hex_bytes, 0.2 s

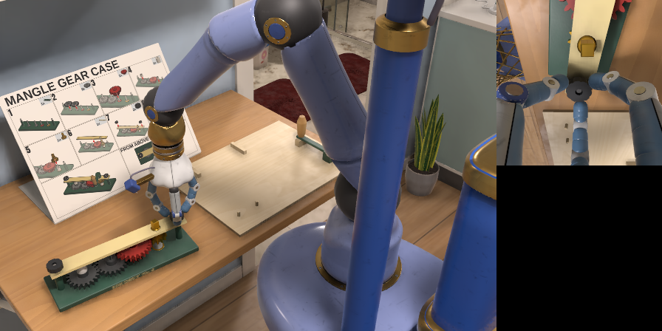R -161 759 912, 0 100 0, -21 0 98, 29, tips 0 -22 146, 19 9 146, -20 13 146. Base. Camera 843, -1 58 82, 100 1 0

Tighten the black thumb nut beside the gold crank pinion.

80380181681380C49EF9E8008D97AD75679B77E90D767780800800800
